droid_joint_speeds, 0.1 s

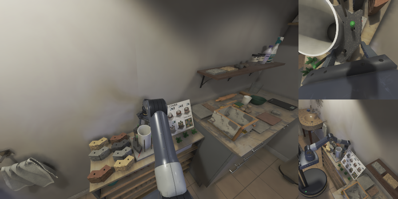R joints 14 65 50 11 79 35, 614 -91 139, -17 23 -96, 79 61 1, 78. Torso joints 582. Base. Camera 23 117 829, 77 -34 -54, -40 -92 0

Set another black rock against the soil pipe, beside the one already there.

[-0.02, 0.12, 0.14, -0.04, -0.41, -0.05, 0.45, 0.001, 0.000, 0.000, 0.00]
